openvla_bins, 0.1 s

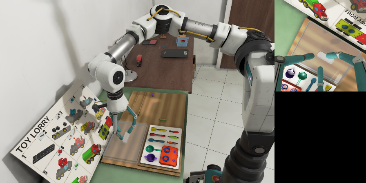R -60 178 804, 10 81 58, 24 -59 77, 36, tips 0 -24 199, 21 12 200, -21 12 199. Camera 699, -9 -81 -58

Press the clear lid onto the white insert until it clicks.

128 128 128 128 128 128 53 128 128 128 128 128 128 128 128 128
